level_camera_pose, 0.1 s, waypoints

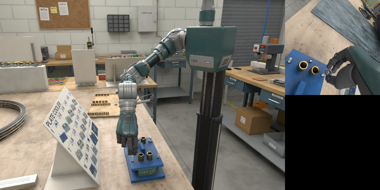R -41 435 648, -2 100 -2, 7 -2 -100, 11, tips 15 33 125, 25 61 126, 7 58 126, -10 41 61, -22 40 55. Base. Camera 545, 0 32 95, 100 0 0
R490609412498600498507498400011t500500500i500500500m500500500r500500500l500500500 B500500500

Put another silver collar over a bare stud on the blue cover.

R490612412498600498507498400000t501507498i499497499m500499499
